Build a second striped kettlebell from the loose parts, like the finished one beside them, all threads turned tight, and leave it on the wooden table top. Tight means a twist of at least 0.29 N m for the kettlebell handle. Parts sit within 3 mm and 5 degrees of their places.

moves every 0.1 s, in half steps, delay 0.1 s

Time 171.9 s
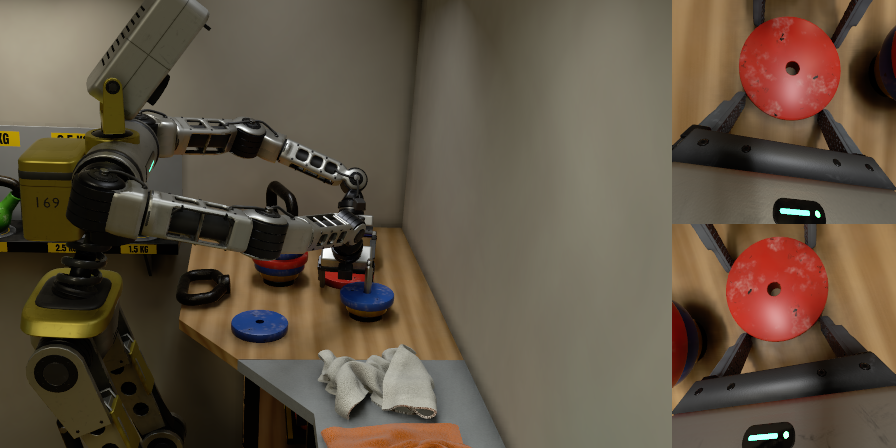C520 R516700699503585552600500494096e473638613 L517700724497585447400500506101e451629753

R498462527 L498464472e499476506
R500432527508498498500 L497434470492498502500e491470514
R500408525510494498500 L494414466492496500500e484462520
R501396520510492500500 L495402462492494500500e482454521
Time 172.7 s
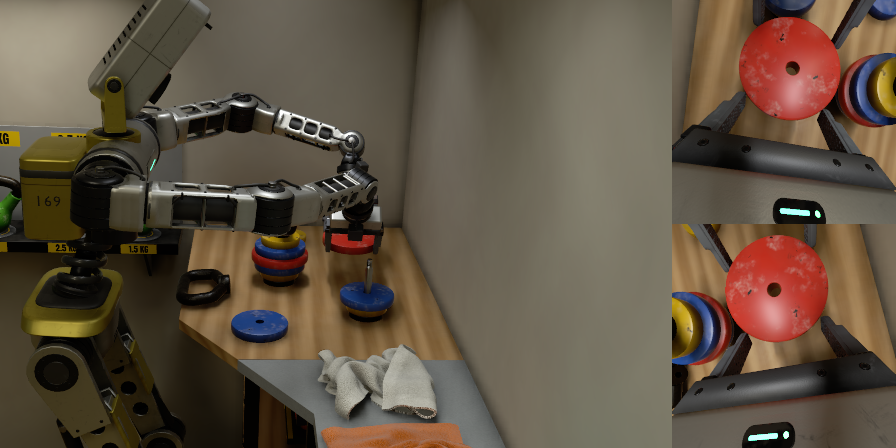C520 R518674696498586551600500504097e475625611 L517674722502586449400500495101e445615759

R509424467510490500500 L508424410491492498500e509464486
R513444450510490500500 L512444394491492498500e519468475
R513460442510490500500 L514462386491492498500
R513474440510488500500 L516474383491492496500
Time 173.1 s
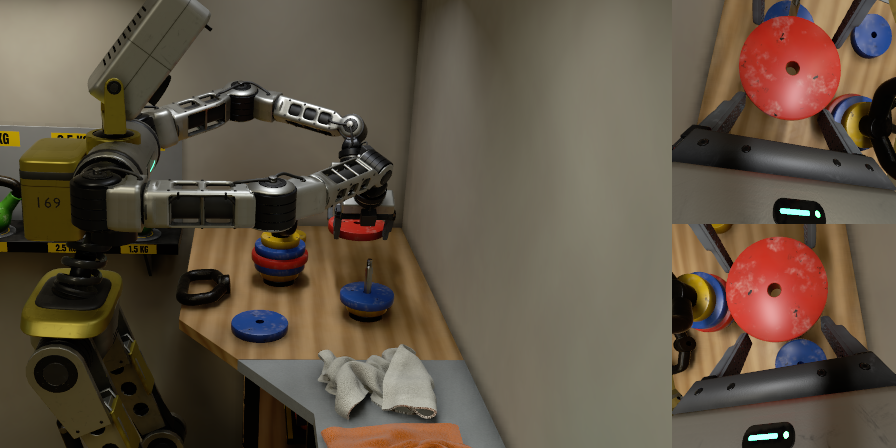C520 R522663683494586550599500512097e477619603 L519663708506586450401499487101e446607757

R513480440511488502500 L516478383491490496500
R510484438509488502500 L515480381489490496500
R511486440508488500500 L516482383489492496500
R508494455508488500500 L513490398491492496500
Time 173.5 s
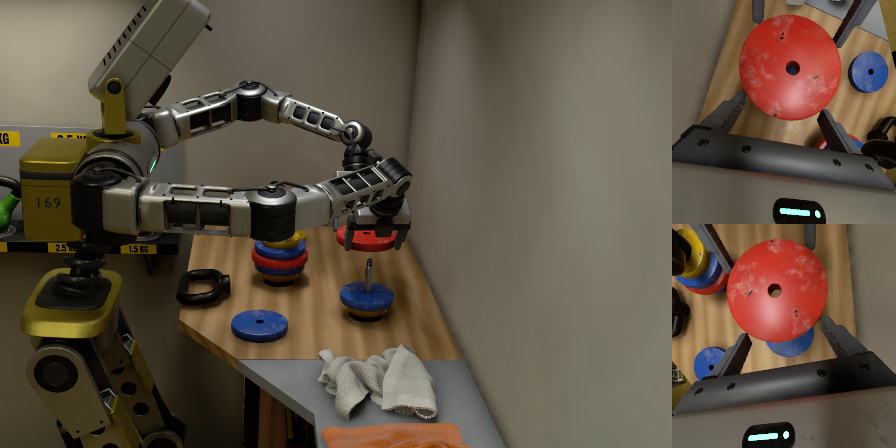C520 R528662663490586550598500520098e478620591 L523663688510586450402499479101e452605750

R502500473509488502500 L510496418491492496500
R496498499 L505494443e511494479
R490490519 Le506494488
L502480473490500494500
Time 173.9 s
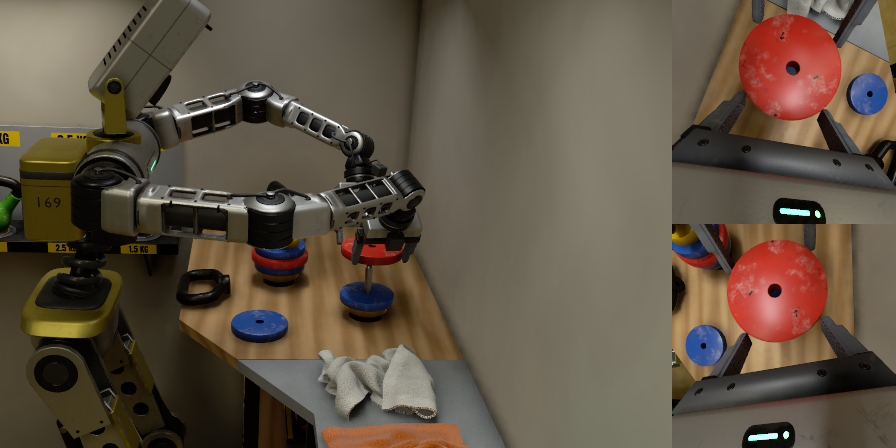C520 R531664654487586549597501525098e477621587 L524665678512586451403499474101e457604743

hold
hold
R486488526 L500484473
R483494524 L499488471
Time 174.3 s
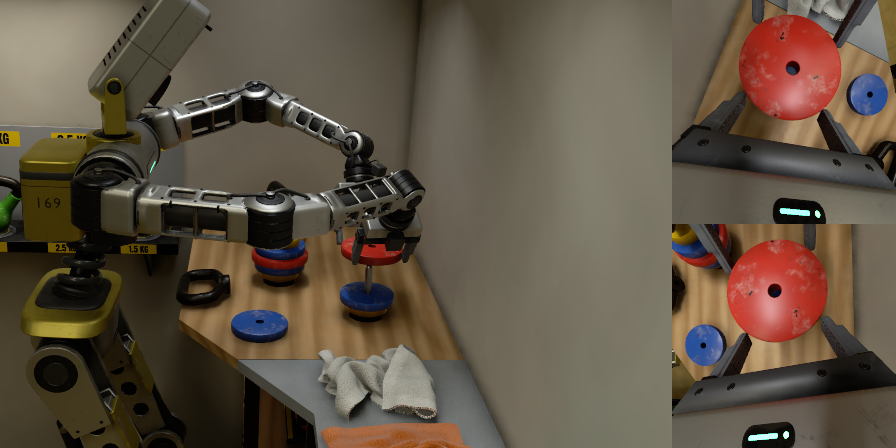C520 R531664654487586549597500525098e477621587 L524665678512586450403499474101e457604743

R484502526 L499496471
R486506528 L502502473
R486510528 L502506475
R486514528 L502508475
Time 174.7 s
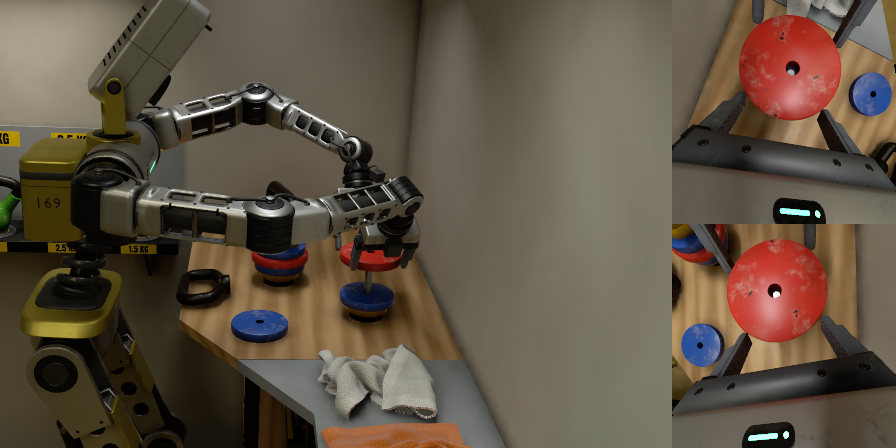C520 R530668653487586549597500525098e477623586 L524669678512586450403499474101e457605743

R486526528 L502520475
R488538527 L502534475
R488548529 L502544475
R488546529 L504542474
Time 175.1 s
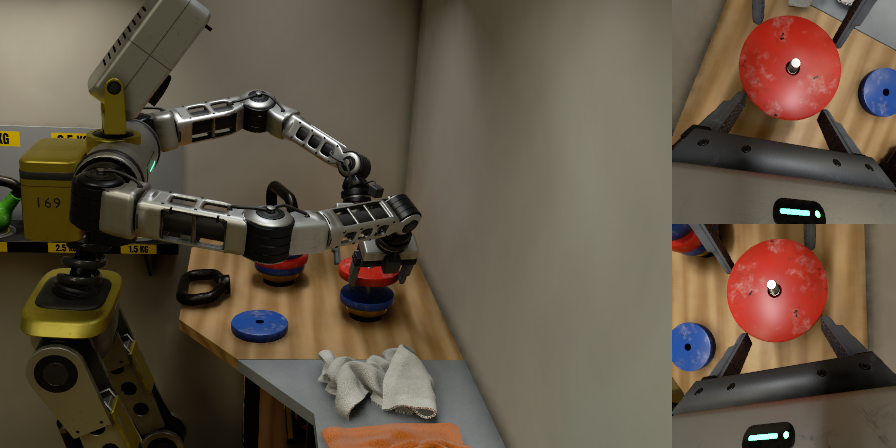C520 R530678653487586549597501525098e477627586 L523678678512586450403499474101e458609743

R488532527 L502528475
R487516526510498500512 L503512477493500496510
R491500514 L500496490
R499500486 L495492505
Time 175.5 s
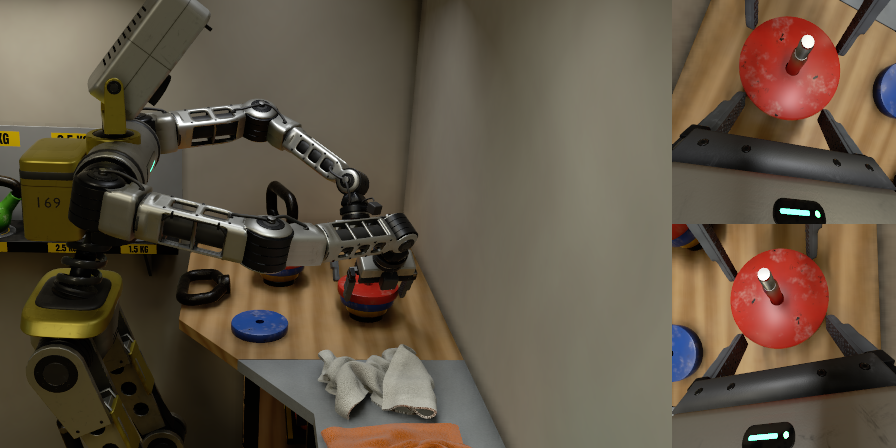C520 R529685655487585552597499525110e476632587 L524685676514585449403500474110e459615742

R502500483 L494502518
R503500493
hold
hold
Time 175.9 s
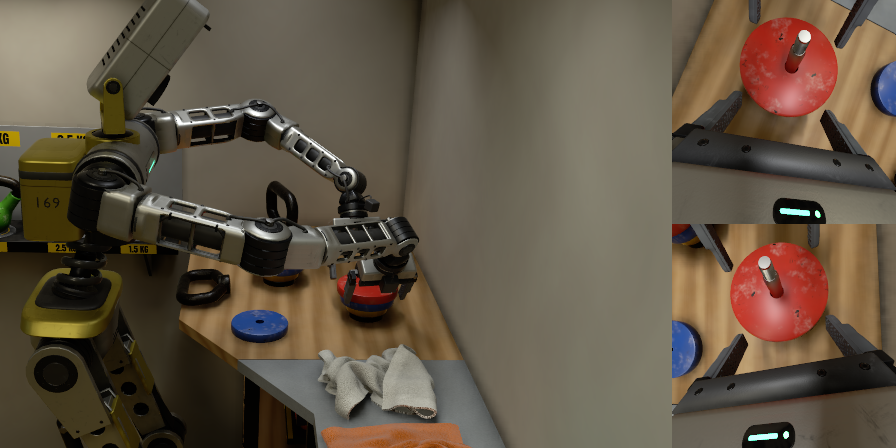C520 R530686653487584553597499526110e476633586 L523685678514584448403500474110e458615744

hold
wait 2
R503484487 L496478517
R504470474 L489454533
R491468469502500501500 L483430531502500500500e476454528
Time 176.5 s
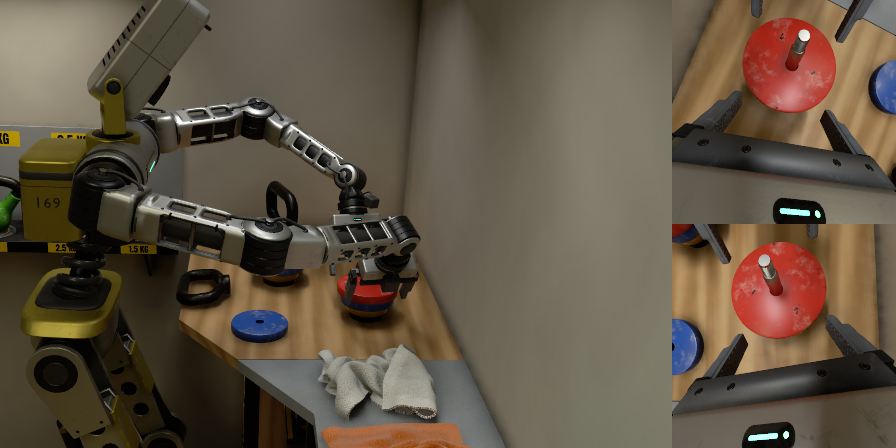C520 R530683651487584553597499525110e476632585 L522682681514584448403500474110e457615746

R475476471 L477414518506500501500
R460482470504500501500 L469410497507500503500
R446486472506500501500 L456420479507502503500
R437494476507500503500e472500424 L440440465507502503500
